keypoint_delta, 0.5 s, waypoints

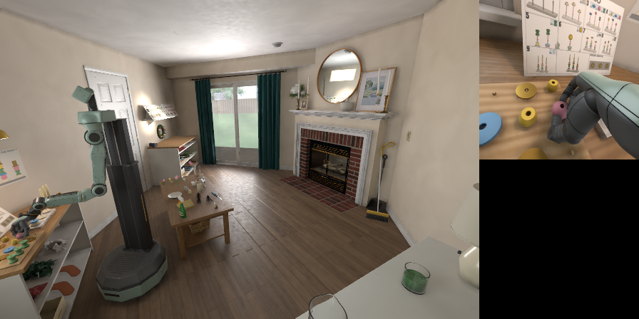R -1536 834 1155, -6 95 -32, -99 0 17, 19, tips 22 28 129, 23 81 130, 8 52 89, -14 48 80. Base. Camera 853, -1 29 96, 100 4 0

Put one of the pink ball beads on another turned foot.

R500493500483499503517499497t501510497i502490497m500500492r500500493 B500500500
